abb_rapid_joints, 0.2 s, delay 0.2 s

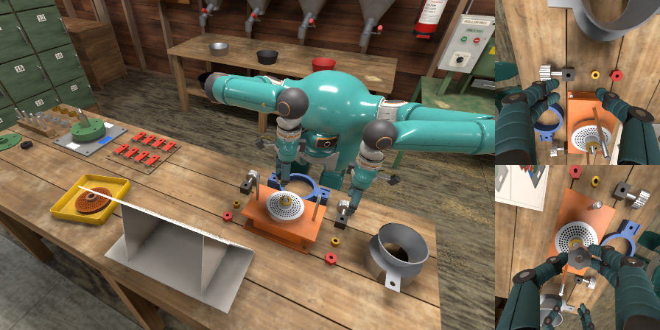R joints 136 44 -75 84 111 -101 -131, 498 -17 211, 0 -1 -100, -92 -40 1, 26, tips 0 -21 145, 12 23 146, -12 23 147. L joints 133 77 -84 115 -68 90 67, 445 184 152, 0 0 -100, 100 0 0, 54, tips 0 36 145, 12 -35 147, -12 -35 147. Torso joints 371. Base. Camera 1025 134 726, -68 -34 -66, -44 90 -1
T_ROB_R: MoveAbsJ [135.6,44.2,-74.8,84.1,110.9,-100.9,-131.3], vmax, fine, tool0;
T_ROB_R: g_MoveTo 26.4;
T_ROB_R: Set_thumb [0.0,-20.6,144.7];
T_ROB_R: Set_index [11.5,23.1,146.3];
T_ROB_R: Set_middle [-11.5,22.6,146.6];
T_ROB_L: MoveAbsJ [132.6,76.9,-83.9,115.4,-67.5,90.4,66.7], vmax, fine, tool0;
T_ROB_L: g_MoveTo 53.7;
T_ROB_L: Set_thumb [0.0,36.0,145.2];
T_ROB_L: Set_index [11.5,-34.9,146.7];
T_ROB_L: Set_middle [-11.5,-34.7,146.8];
Set_torso [371.2];
Set_base [0.0,0.0,0.0];

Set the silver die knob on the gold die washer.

T_ROB_R: MoveAbsJ [131.7,41.8,-75.5,86.6,107.6,-97.2,-129.9], vmax, fine, tool0;
T_ROB_R: g_MoveTo 11.6;
T_ROB_R: Set_thumb [0.0,7.4,131.7];
T_ROB_R: Set_index [11.5,-0.7,137.4];
T_ROB_R: Set_middle [-11.5,-1.1,136.8];
T_ROB_L: MoveAbsJ [132.6,76.9,-83.8,115.4,-67.5,90.4,66.7], vmax, fine, tool0;
T_ROB_L: g_MoveTo 53.9;
T_ROB_L: Set_thumb [0.0,36.2,145.2];
T_ROB_L: Set_index [11.5,-35.2,146.7];
T_ROB_L: Set_middle [-11.5,-34.6,146.8];
Set_base [0.1,-0.1,0.0];
